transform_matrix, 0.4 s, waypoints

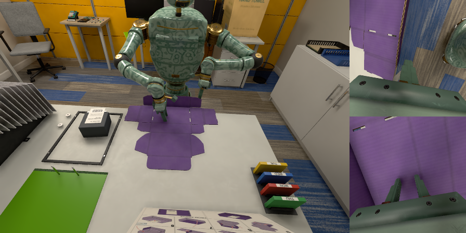R 581 -33 777, 0 22 -97, 100 1 0, 35. L 415 168 804, 35 -14 -93, -94 -3 -35, 0. Base. Camera 1256 37 1409, -73 -2 -68, -6 100 4
right matrix: -0.007 1.000 0.003 0.581 0.975 0.006 0.224 -0.033 0.224 0.005 -0.975 0.777; gripper: 0.035
left matrix: -0.026 -0.937 0.349 0.415 -0.989 -0.026 -0.144 0.168 0.144 -0.349 -0.926 0.804; gripper: 0.000
base: 0.000 0.000 0.000

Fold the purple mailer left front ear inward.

right matrix: -0.009 1.000 0.000 0.580 0.975 0.009 0.221 -0.034 0.221 0.002 -0.975 0.763; gripper: 0.036
left matrix: -0.026 -0.934 0.356 0.424 -0.989 -0.028 -0.146 0.171 0.146 -0.356 -0.923 0.807
